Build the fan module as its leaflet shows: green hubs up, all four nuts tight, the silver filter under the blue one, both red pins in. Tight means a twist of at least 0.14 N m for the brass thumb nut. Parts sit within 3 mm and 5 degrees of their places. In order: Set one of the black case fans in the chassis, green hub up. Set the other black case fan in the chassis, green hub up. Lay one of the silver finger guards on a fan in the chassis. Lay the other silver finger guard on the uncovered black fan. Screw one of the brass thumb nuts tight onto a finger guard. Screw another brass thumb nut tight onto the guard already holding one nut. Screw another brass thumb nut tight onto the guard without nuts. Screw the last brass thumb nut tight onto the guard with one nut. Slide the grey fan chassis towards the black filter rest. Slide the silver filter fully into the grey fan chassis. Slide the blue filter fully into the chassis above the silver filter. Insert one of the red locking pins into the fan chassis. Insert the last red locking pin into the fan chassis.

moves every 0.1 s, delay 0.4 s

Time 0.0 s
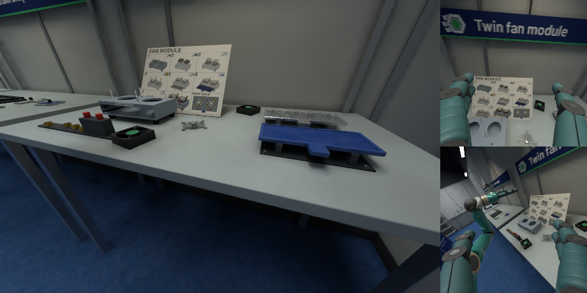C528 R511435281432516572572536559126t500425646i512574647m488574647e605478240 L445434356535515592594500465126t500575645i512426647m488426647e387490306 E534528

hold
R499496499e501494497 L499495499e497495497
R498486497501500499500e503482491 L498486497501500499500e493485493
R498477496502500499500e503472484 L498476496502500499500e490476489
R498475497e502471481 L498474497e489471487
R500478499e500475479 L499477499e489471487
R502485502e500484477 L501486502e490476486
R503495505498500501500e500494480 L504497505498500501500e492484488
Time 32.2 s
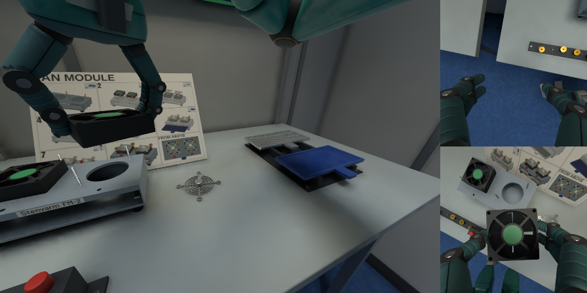C524 R460512296471594520564503577074t500452645i512544647m488544647e535475334 L391515215476596513587515547096t500557645i512444647m488445647e396461133 E454525

R459507487500498500500
R473512494
R487515499
R496511501
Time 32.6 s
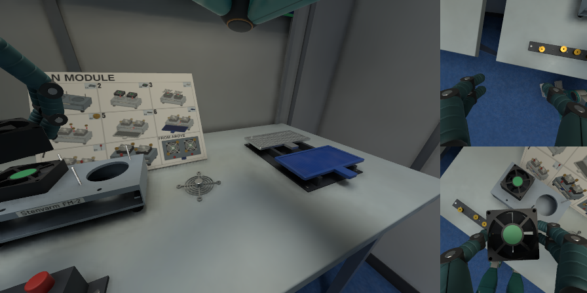C524 R438512282468593520552500585074t500452645i512544647m488544647e510471325 L391515215476596513587515547096t500557645i512444647m488445647e396461133 E454525

R499503501500500501500
hold
hold
hold
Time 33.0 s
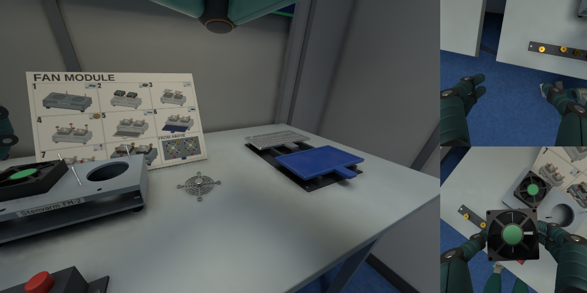C524 R428518280469593519552500586074t500452645i512544647m488544647e501473318 L391515215476596513587515547096t500557645i512444647m488445647e396461133 E454525

B501503495
B503507485
B505513475
B507518465
B509523456
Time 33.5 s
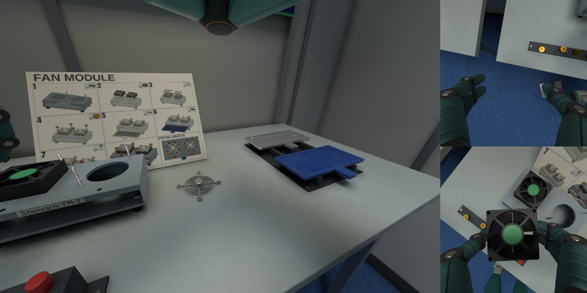C524 R428518280468593519551500586074t500452645i512544647m488544647e501473319 L391515215476596513587515547096t500557645i512444647m488445647e396461133 E454525

B511527449
R500500500 B512530443
B513532437
B515533433
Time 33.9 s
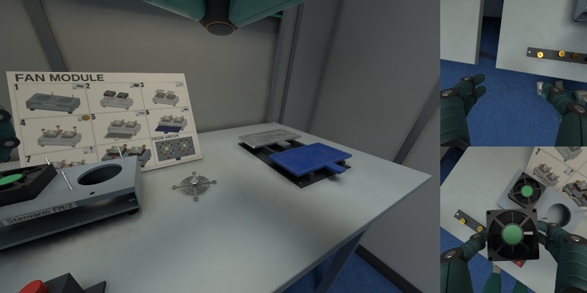C525 R428518281468593520553500585074t500452645i512544647m488544647e501473318 L390515216476596514588515546096t500557645i512444647m488445647e393461134 E454525

B515534432
B515535431
B515535432
B514533435
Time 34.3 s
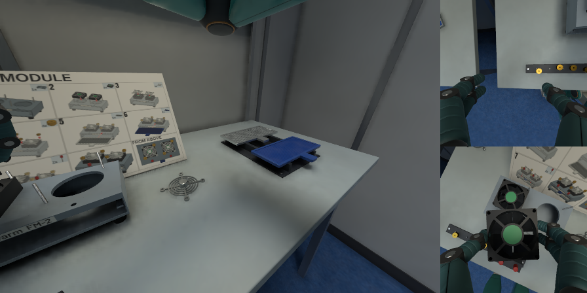C525 R428521275467593519550500586074t500452645i512544647m488544647e501476315 L392518209476596513586515548096t500557645i512444647m488445647e398464127 E454525

B513530440
B512527446
B510524453
B508520461
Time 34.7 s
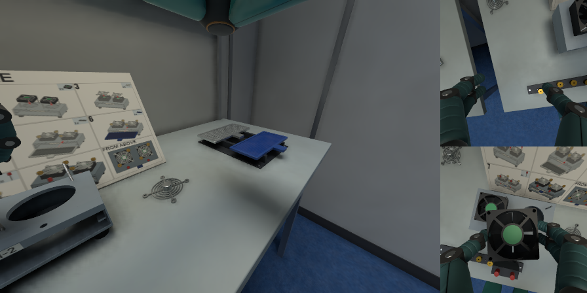C525 R430517280468593519551500586074t500452645i512544647m488544647e503473319 L394514214476596513587515548096t500557645i512444647m488445647e399460132 E454525

B506515470
B504510480
B501505491
hold
